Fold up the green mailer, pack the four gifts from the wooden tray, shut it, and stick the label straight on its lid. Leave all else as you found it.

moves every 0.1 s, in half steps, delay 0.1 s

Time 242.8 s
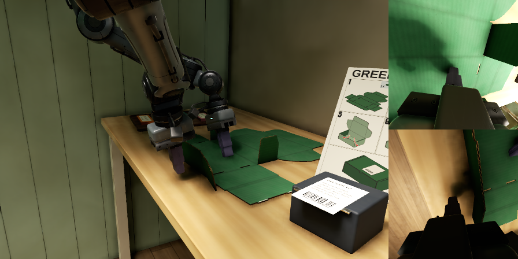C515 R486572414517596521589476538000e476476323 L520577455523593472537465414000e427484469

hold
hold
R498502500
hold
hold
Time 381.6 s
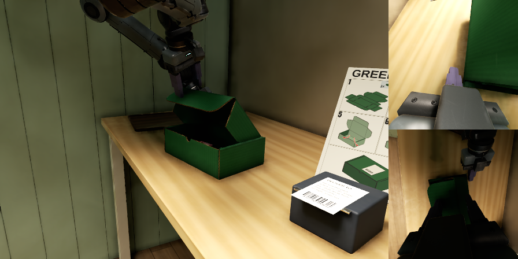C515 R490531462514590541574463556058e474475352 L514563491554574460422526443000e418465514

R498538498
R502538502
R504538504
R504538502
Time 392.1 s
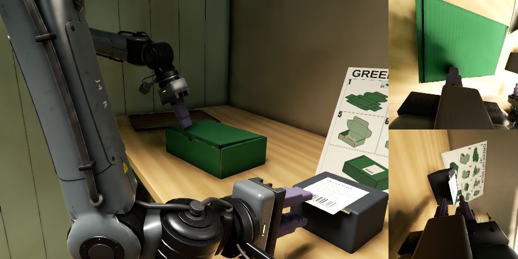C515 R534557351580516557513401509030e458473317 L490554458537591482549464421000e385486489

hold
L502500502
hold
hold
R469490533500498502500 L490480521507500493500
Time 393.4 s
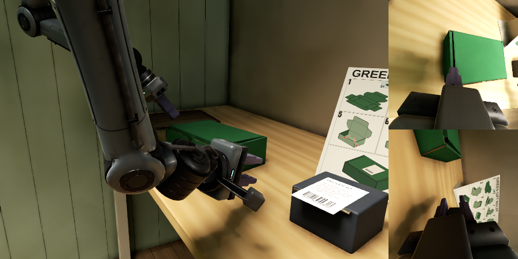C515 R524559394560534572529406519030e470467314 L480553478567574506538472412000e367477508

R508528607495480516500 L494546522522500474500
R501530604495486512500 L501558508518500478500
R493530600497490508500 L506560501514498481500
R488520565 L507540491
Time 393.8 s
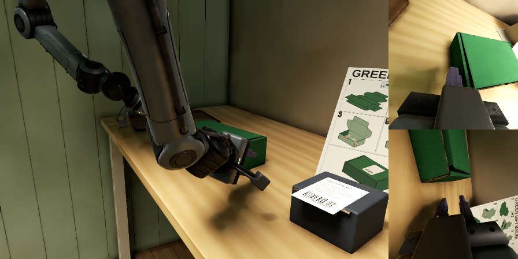C515 R524566417548541577535410525030e476473326 L480565481579559516534478408000e369481500

R489506527 L509514487502500496500
R491502511500500502500 L509502485
R491500513 L507500487
L507500493
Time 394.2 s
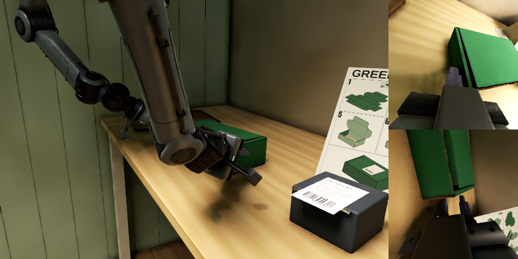C515 R522566422548541578536410526030e475474328 L481567478580557516534479408000e372483496

R498500502
L502500498
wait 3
R500500502
R502500504
hold
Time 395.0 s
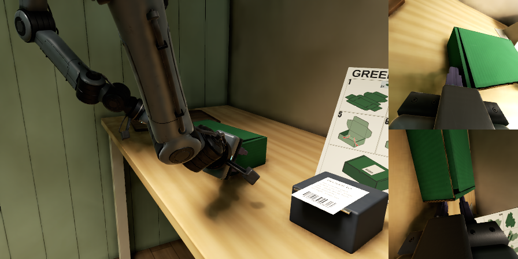C515 R522566422548541578536410526030e475474329 L482567478580558516534479408000e372483496

R500500502
hold
hold
R498500502 L502500498e506500505
R498498504 L502498496500500502500
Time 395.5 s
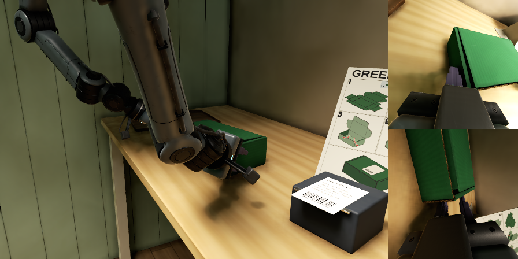C515 R522566422548541578536410526030e475474329 L482567478580558516534479408000e372483496

R501492506495500506500 L506492499495500508500
R505484507491500513500 L510484501489500511500
R509476511486498521500 L516474505484500517500
R511470513482498524500 L517466508482500522500
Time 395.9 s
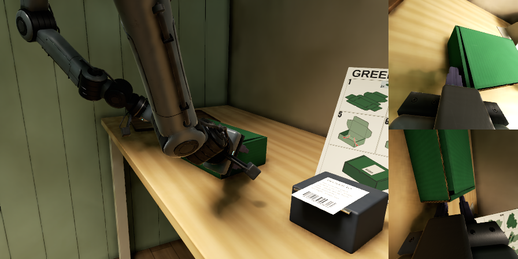C515 R523564423545548575542414530030e480470325 L482565478576564514536477410000e372482500

R514466517481498528500e554458483 L521464508478502526500
R516468520479498530500 L523464510477502528500
R518468522479498530500 L527464512477500528500
R518468522479498530500 L527468512475500528500
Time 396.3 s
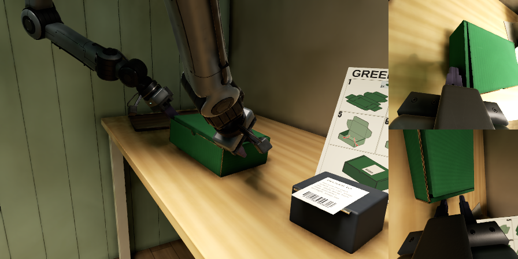C515 R527558426533567566558430542030e491462322 L486558481560580503541472413000e375479507

R520470524479500530500 L529470515475500528500
R524472526479500532500 L531470517477500528500e565510492
R526474526479498532500 L532474519477500528500
R528476527479498530500 L532476519475500528500
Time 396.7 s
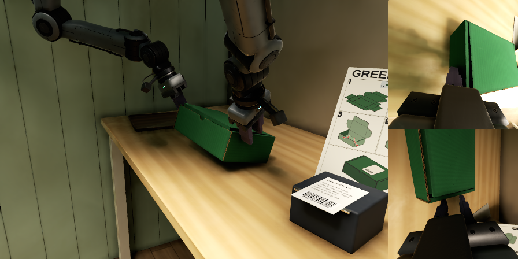C515 R532552429516583553571453552030e501458330 L492552485542590490548468418000e387481506

R528480527481500528500 L531480517475500528500
R524484522484500527500 L527482514480500526500
R513490515490500517500 L518488506487500515500
L506494501493500505500
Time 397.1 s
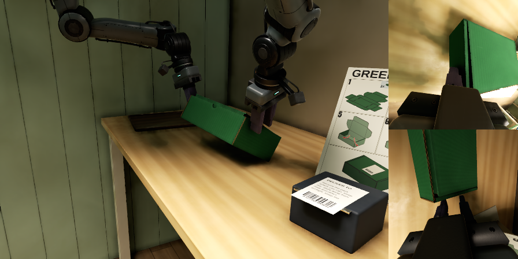C515 R538548434500591542578474557030e508457343 L497548489524594476554467423000e406480504

R492502501500500504500
hold
L506498499
hold
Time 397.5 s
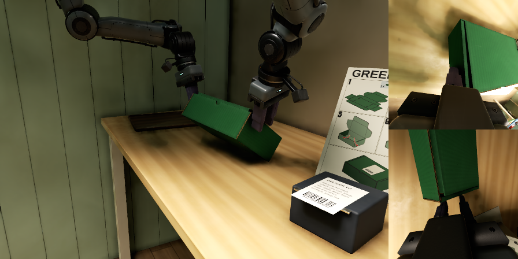C515 R538548434498591541578476558030e509457343 L497548489522594475555467423000e407480504

hold
R490504495507500491500 L495504491505500488500
R481510488516500481500 L485508485514500479500
R468518481520500476500 L470516475518500476500
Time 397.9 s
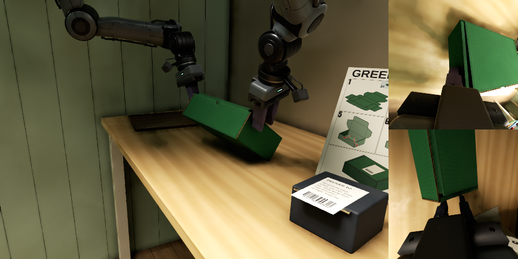C515 R537548433502590544577470557030e506458338 L497549489527594478553467422000e399482504

R467520483523500472500 L472518473519500472500
R471520485525500472500 L474518478519500468500
R471522485525500472500 L474520476521500468500
R471524485525502470500 L476524476521500468500
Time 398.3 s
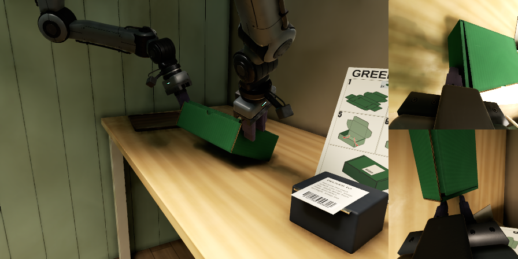C515 R531553429519580557568447551030e496460325 L490553484546588492546469417000e379480507

R473526486525502470500 L478524478521500468500
R473530488525500470500 L480526480521500468500
R477530490525500470500 L480530482521500470500
R479530490523500472500 L483530484521502470500
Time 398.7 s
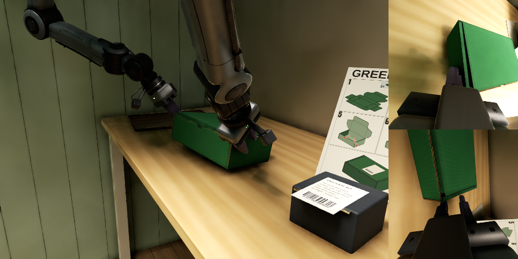C515 R526559425536563569554426540030e485466323 L485559480565576506540473412000e372480505

R481530492520500474500 L485528487519502472500
R486526495516500477500 L491522489516500477500
R486524495512500483500 L493518489512500483500
R492512499509500489500 L497512492507500489500e507506487
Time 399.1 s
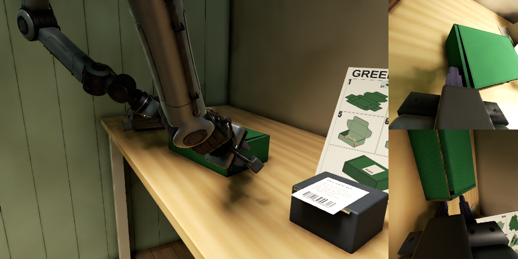C515 R523565423546546576539413529030e477473327 L482565478577562515535478409000e372482497

R494508499507500495500 L498504496505502492500
R503504492 L493502507502502496500
R508500477 L485498515
R503488446500502498500 L487472515495500508500
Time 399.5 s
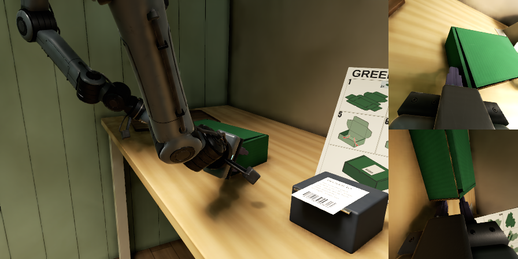C515 R523566421548541577536410526030e475474328 L481566479580558516534479408000e371482498

R489478423500504496500e495472447 L491446507489500515500
R486476408503510492500e485472446 L494444501482500520500
R490476407505514488500 L494454497480500524500
R494480407505516486500 L501460488480502526500
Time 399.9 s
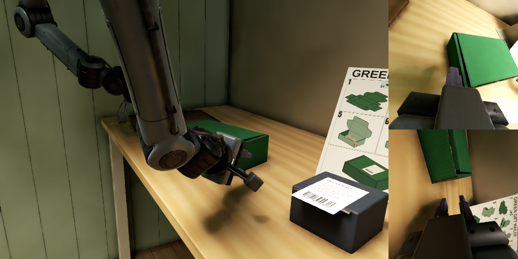C515 R521562404554538575533409523030e472468316 L479556480572568510537474411000e366477508

R499482403503516484500 L510466475480502526500
R501482404503516484500 L519480464480500526500
R503480404505516484500 L524492456478500526500
R503482404505518486500 L524498452478502526500
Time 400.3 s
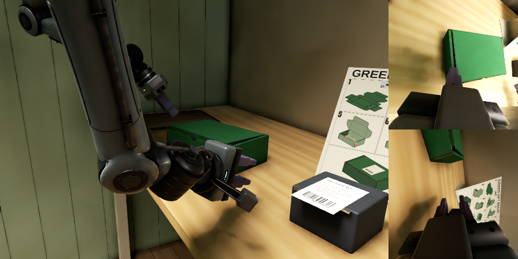C515 R521558383566530569525405517030e464466311 L481550474557582498542469415000e371479508

R507484404503518486500 L522498452480502526500e552526459
R524492408503516484500 L525504450482502524500e559528449
R544500416505516486500 L527510450484502521500e559526445
R557510427503512490500 L519520466491500513500e541514464
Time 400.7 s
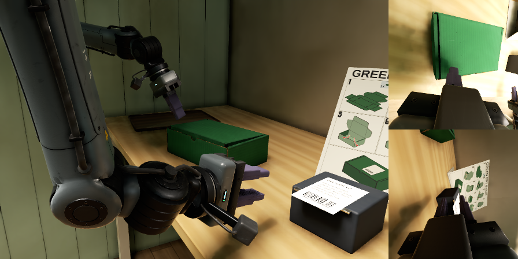C515 R524555362577520561517402511030e458469312 L487551463541590485548465419000e383484497

R560514439501508494500 L507526485
R539510465 L500526496
L498522498
L500512500
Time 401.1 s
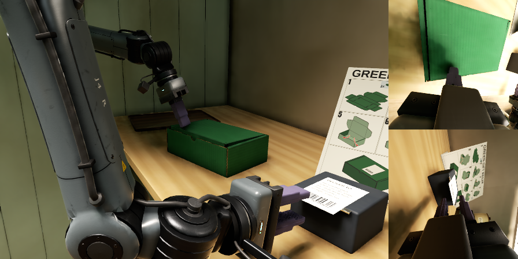C515 R534557351580516557513401509030e458473318 L489556460537591483549465420000e386485496

hold
hold
R513504507 L502504502
R525506516 L502506502
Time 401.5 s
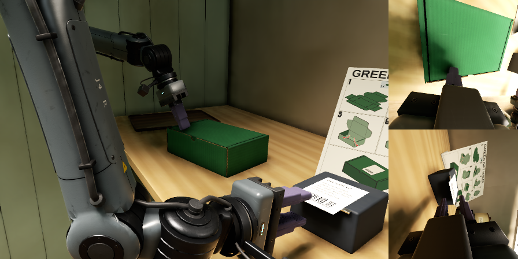C515 R534557351580517557514401509030e458473318 L488557460537591482549465420000e386485496

R530506521 L502506502
R528506521 L502506502
R528504521
R526504518 L502504502500500500500
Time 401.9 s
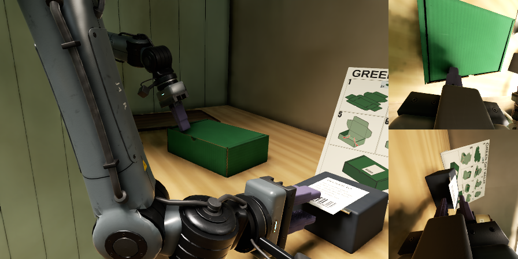C515 R541559356580516557513401509030e461475322 L489558460537591482549464420000e386485496

R517502512
hold
hold
R500500500500500500470
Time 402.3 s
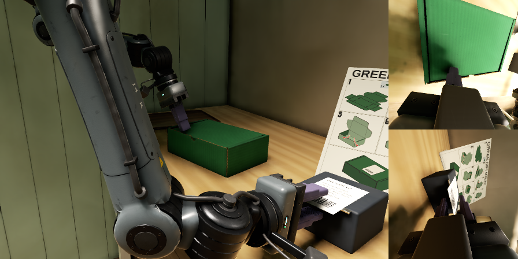C515 R543559358580516557514401509030e463475323 L489558460537591482549464420000e386485495

hold
hold
hold
hold
hold
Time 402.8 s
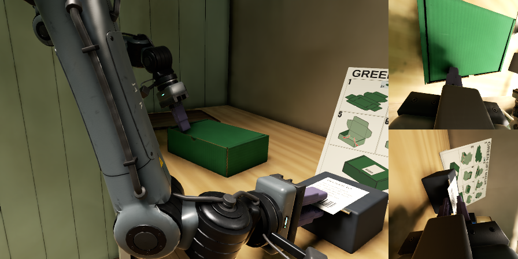C515 R543559358580516557514401509005e463475323 L489558460537591482549464420000e386485495

hold
hold
R493502493 L502506500
R485498489 L502510500
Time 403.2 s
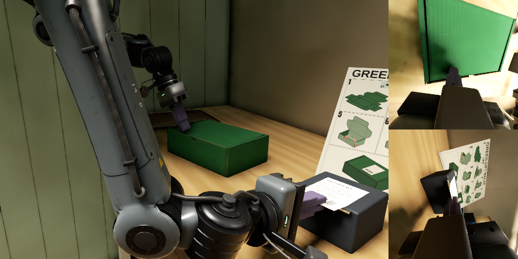C515 R543559358581515557513401509000e462475323 L489558460537591482549464420000e386485495

R478494482
R477484484500500500500 L500508500
R469456483
R455428488
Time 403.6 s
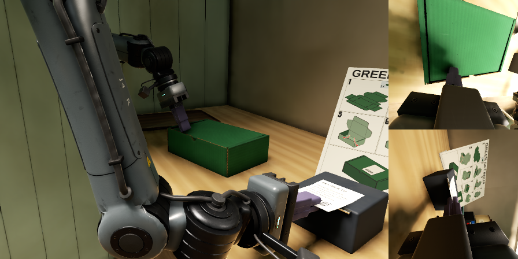C515 R539556355581516557513401509000e461470314 L489558460537591482549464420000e387485495

R450430518e513434427
R452448560 L500502502
R460472589502498498500 L505470511500498500500
R467490599502496498500 L512436525500496500500
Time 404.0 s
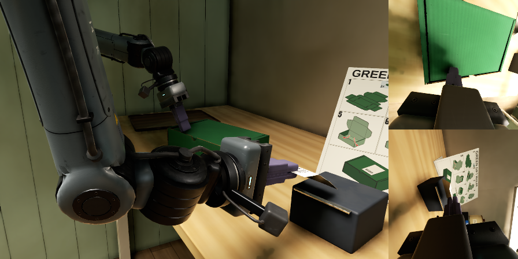C515 R529542362581516557513401509000e462460304 L489557460537591482549464421000e386485495

R470500606 L523434552
R474502606500496500500 L533454573500496500500e527496511
R472502606500496500500 L541468584
R472502604 L542472586500496500500
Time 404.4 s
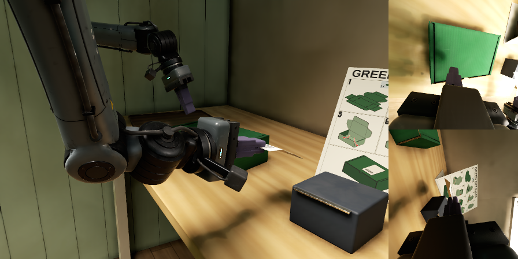C515 R522542385579516559513401509000e461467310 L495545473538591483551464422000e391485497

R473504602502496500500 L540472586500496500500
R473502602 L535474579500496500500
R473502602500496498500e495536554 L522484550
R472502604e497536560 L507494517
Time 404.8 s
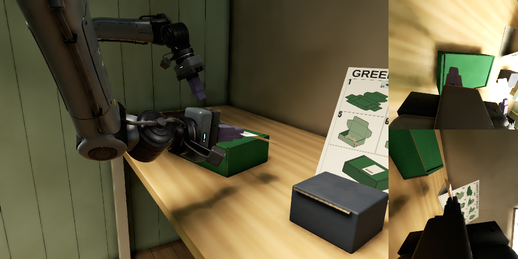C515 R516543408578515561512401509000e459475321 L503539490538591484554464424000e399483501

R471502602500498500500
R471504602500496500500
R473502602
R473502602500498500500
